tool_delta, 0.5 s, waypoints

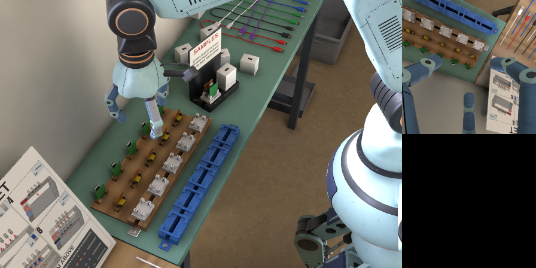R -109 729 662, 1 100 1, -54 1 -84, 76, tips 0 -52 147, 37 21 147, -37 21 147. Base. Camera 1031, 0 76 65, 100 0 0

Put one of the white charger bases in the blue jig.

R484548606499500523474t500512499i487493498m513493498
